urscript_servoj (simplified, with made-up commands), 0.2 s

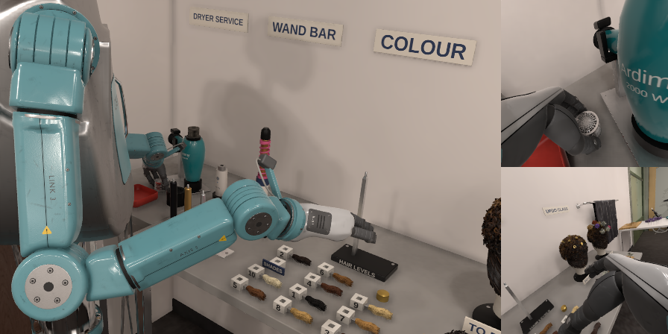R joints -5 21 9 119 36 -48 54, 478 -265 1037, 48 69 -55, 83 -55 4, 96, tips 15 -12 123, 21 106 124, 4 106 125. L joints -11 12 23 86 -26 -65 113, 269 558 779, 33 15 -93, 43 -90 0, 41, tips 15 -17 124, 21 -73 126, 3 -72 125. Torso joints 429. Base. Camera 98 -969 1447, 28 89 -36, 96 -28 5
right: servoj([-0.0957, 0.3592, 0.1524, 2.0834, 0.6344, -0.8328, 0.9345])
right: rq_move(0)
right: set_thumb([0.015, -0.012, 0.123])
right: set_index([0.021, 0.106, 0.124])
right: set_middle([0.004, 0.106, 0.125])
left: servoj([-0.1888, 0.2070, 0.3975, 1.5084, -0.4478, -1.1416, 1.9661])
left: rq_move(146)
left: set_thumb([0.015, -0.017, 0.124])
left: set_index([0.021, -0.073, 0.126])
left: set_middle([0.003, -0.072, 0.125])
set_torso([0.429])
set_base([0.000, 0.000, 0.0000])

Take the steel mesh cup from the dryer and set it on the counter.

left: servoj([-0.1952, 0.2057, 0.4006, 1.5295, -0.4428, -1.1537, 1.9575])
left: rq_move(140)
left: set_index([0.021, -0.075, 0.126])
left: set_middle([0.003, -0.075, 0.125])
set_base([0.000, 0.000, -0.0002])
